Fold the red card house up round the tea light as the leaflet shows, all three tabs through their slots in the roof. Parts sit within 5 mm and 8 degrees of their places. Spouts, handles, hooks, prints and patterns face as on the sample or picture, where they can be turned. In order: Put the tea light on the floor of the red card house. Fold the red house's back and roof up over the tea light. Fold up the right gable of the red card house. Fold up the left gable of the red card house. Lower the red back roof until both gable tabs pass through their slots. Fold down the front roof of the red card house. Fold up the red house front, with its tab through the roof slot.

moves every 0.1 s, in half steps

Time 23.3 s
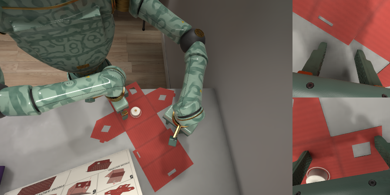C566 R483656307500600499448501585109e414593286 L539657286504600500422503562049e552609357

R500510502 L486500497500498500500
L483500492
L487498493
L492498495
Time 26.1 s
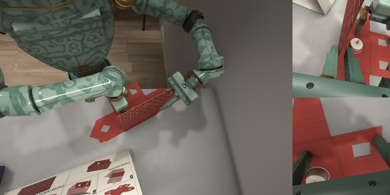C566 R483656307500600499449501586109e414593286 L521632300429554455447500585012e561619394

L487494509493502513488
L498498500495500508500
L502498496
L502500496494500499500
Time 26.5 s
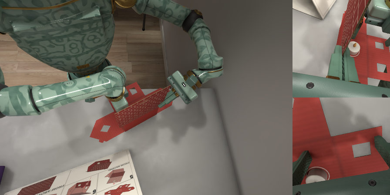C566 R483656307500600499449501586109e414593286 L521632300427551454448501585001e561620396

L502500498490500497500
L500500500
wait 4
L500502500
hold
hold
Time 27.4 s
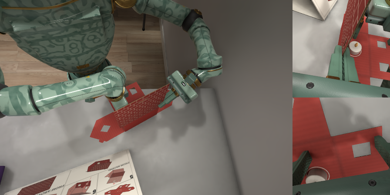C566 R483656307500600499448501586109e414593286 L521632300428550453448505585001e561620397

R500502502 L502504496
R500494502 L505504492
R500478502 L505504492
R496464496502498500490 L503504494
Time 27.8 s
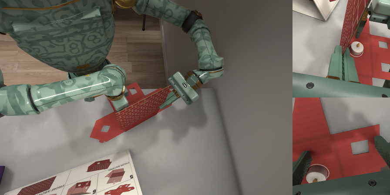C566 R483653307500600500448500585109e414592286 L522631299427550452448505585001e560620396

R483460472500500502500
R465464446498500502470
R453480429496500500500
R448498418496500500479 L500504500
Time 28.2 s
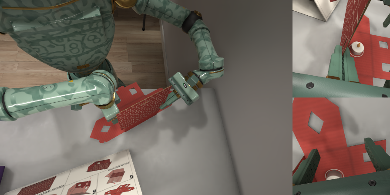C566 R476648294500600498448502585064e406586283 L522631298427550452448505585001e560621395

R447506412 L500504500498500502500
R446508414498500502489
R444510414496500502500 L500504502
R446510416496502502500e451508487 L500504502500500502500
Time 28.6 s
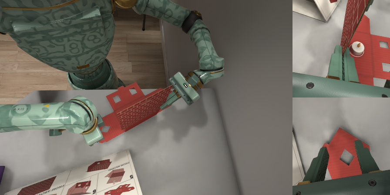C566 R464649275499600496448503585046e393586278 L523631299427548452447506585001e560621396

R457508433
R470508455498500502500
R484520476 L498504500
R495532491
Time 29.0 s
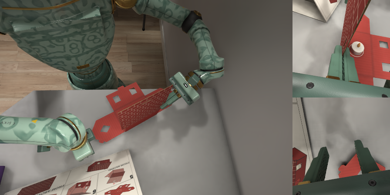C566 R458652266498600495448503585046e387588277 L523631299427548452447505585001e560621396

R502530500
R502520502
R500508500
hold
R500504500
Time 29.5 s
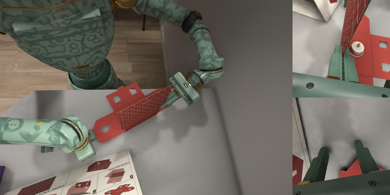C566 R458656266498600495448503585046e388590277 L523631299427548452447505585001e560621396

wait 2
R504502502
R508500505500500498500
R509498507 L500504498
R510498505
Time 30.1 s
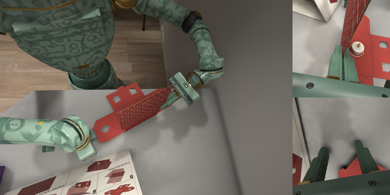C566 R459656266498600496448503585046e389591277 L523631299427548452447505585001e560621396

R508490503500500496500 L498504500
R508478505505500490500
R513460509510500481500 L496504500500500500500
R519448512515500471500
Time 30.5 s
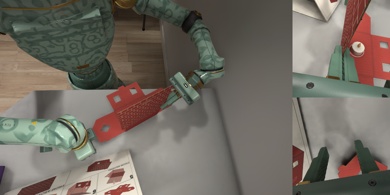C566 R461652267505600499448504585046e386590276 L523631298427549452447506585001e560621396

R523446512519500468500 L494504497502500500500
R523452512519500468500 L494504497502500500500
R525458515518498466500 L496504498500500500500
R525462515516498465500
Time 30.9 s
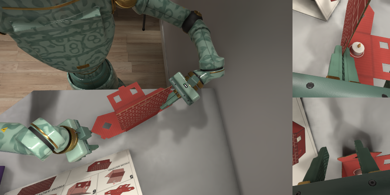C566 R466641270529595513448504585046e378593275 L523632298428550452447505585001e560621395

R526464517514498465500 L494504499496500498500
R528464517510498463500 L494504499494500495500
R532464519504498462500 L496504502492500495500
R536464520496498463500 L498504502492500495500
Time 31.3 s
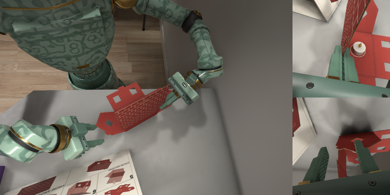C566 R472633274553582520449512585046e372600275 L522632298429550450448510585001e560621396

R540468522489496467500 L498504502492500495500
R540472522483494466500 L498504502492500495500
R540476522481494466500 L498504502492500495500
R538480522483494470500 L498504500492500495500
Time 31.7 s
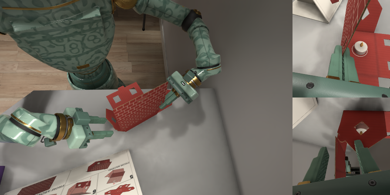C566 R481627279572568515451535580046e370606276 L522632299431549447448517584001e560621398

R530486519488496479500 L498504500
R519492512491498485500
hold
hold
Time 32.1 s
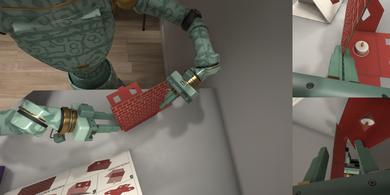C566 R486625282579560512454545576046e371610277 L522632299431549446448519583001e560621399

R500500500
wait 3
R500500500
R500502500
hold
R500500500
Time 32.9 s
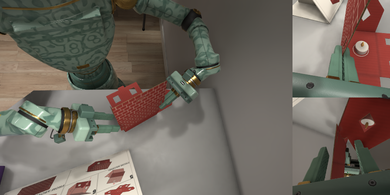C566 R486626282579560512454545577046e371610277 L522632299431549446448519583001e560621399

hold
hold
R508506505498498500497 L498504502498500498500
R513514507496498498493 L496504502494500495500
R513514507494500497500 L496504504489500493500
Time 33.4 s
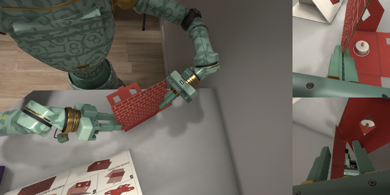C566 R488628283580559512454547575039e372611277 L522632299432548445449523583001e560621400

R508510505492500495494 L496504504485500490500
R504506504492500495500 L495504506479500486500
R502504502492500495497 L493506505474502483500
R500500502492500497500 L493506505474502483500
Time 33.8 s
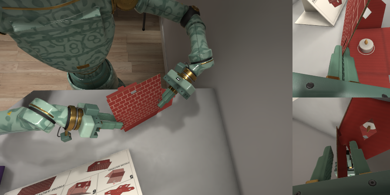C566 R488629283582557508456553572030e372612277 L521632300437545437452542577001e559622405

R500500502496500498500 L495506506476500483500
R500500500498500498500 L496506502481500488500
R498500500500500500490 L498506500489500493500
R494500497500500500500
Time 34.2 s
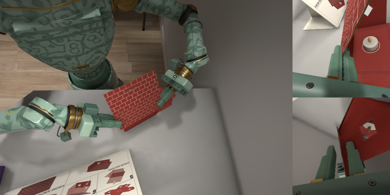C566 R488629283582557507456554571020e372613278 L521632301441541431455554571001e558624409

R492500497
L498504500
hold
hold
R498502498500502500489
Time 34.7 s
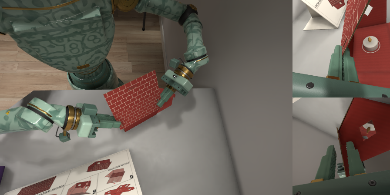C566 R487629283582556507456555571020e371613278 L521632301441541431455555571001e558624409

R496502498500502502480
hold
L500504500500500498500
hold
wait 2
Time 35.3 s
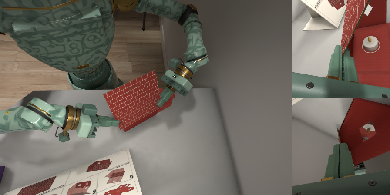C566 R487629283582556507457555572000e370613278 L521632301441541431456555571001e558624409

L500504500502500498523
R498502500
hold
R500504500
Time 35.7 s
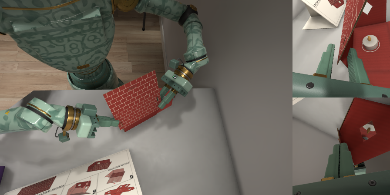C566 R487629283582556507457555572000e370613278 L521633301441542431456554572024e558624409

hold
L502498504
L507494509
L513488515
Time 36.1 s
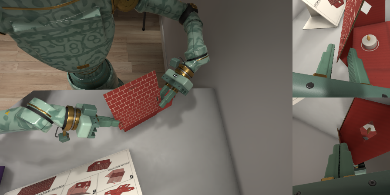C566 R487629283582556507457555572000e370613278 L522632302441542431456554571024e558623410

R498506500502500502500 L518490520
R498506500502500500500 L522510516511496493500
L523530512524492484500
L523538510530490481500
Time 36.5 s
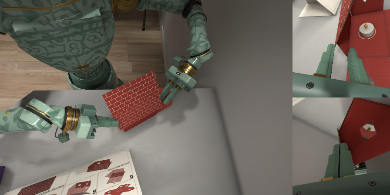C566 R487629282583555507457555572000e370614278 L526635305447554435457549576024e560616413

R500504500 L525538513530490481500
L526536517530490481500
L528532519530490481497
L528530521530490481500
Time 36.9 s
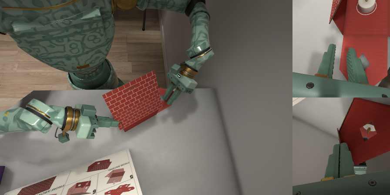C566 R487629282583555507457554572000e370614278 L532643309460575447457536583021e562611410

L528528525530490479496
L527524527530490481500
L527522529530490481494
L527518531530490481500
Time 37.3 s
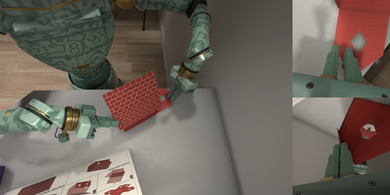C566 R487629282583556507457554572000e370614278 L538649315476590463455523586011e563611406

L529514533530490481497
L529512533530492481500
L529508535530492481494
L526504537530490481500
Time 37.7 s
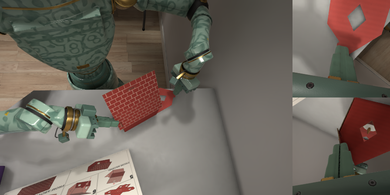C566 R487629282583556507457554572000e370614278 L544651323491598484451509587000e563610402

L526500537530490481500
L521498530526492485500
L514502522517496490500
L507518513511498495500
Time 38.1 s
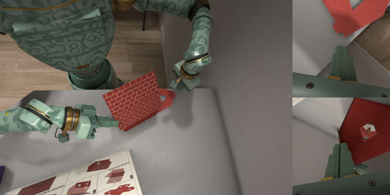C566 R487629282583556507457554572000e370614278 L548652328501600500447501585000e564609398

L502532504
L500530502
L500518502
L498508500
